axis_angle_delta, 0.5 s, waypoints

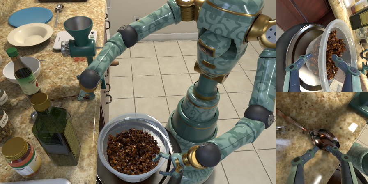R 500 -314 926, -5 -42 -91, -99 11 0, 13, tips 0 -12 97, 0 12 97. L 529 81 908, 45 -63 -63, -11 -74 67, 36, tips 0 24 96, 0 -23 97. Camera 793 210 1573, -52 -43 -73, -65 76 1

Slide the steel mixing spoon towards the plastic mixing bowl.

right position: 1.0 2.4 0.0; rotation: 0.59 -0.20 -0.78 28.3; gripper: 1.2; index: 0.0 -0.1 0.0
left position: 0.0 0.0 0.0; gripper: 3.6; thumb: 0.0 0.0 0.1; index: 0.0 0.0 0.0
